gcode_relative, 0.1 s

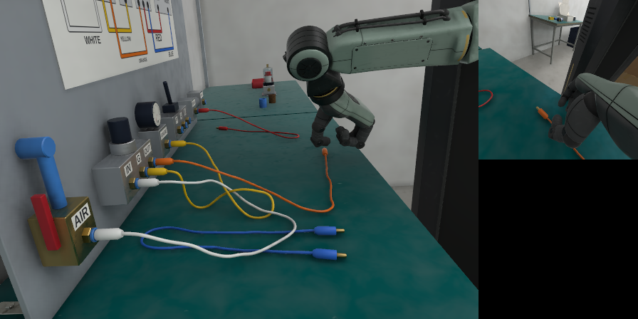R 85 -244 32, -14 -38 -91, -87 49 -7, 11, tips 22 35 128, 23 78 130, 8 52 89, -13 48 79. Base. Camera 721 157 280, -62 -71 -34, -73 68 -8

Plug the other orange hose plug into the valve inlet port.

G91 G1 X-4.6 Y-8.9 Z-7.2 A0.0 B0.0 C0.0 S12.7
M100 (thumb) 1.0 -1.9 0.0
M100 (index) 0.0 1.5 0.5
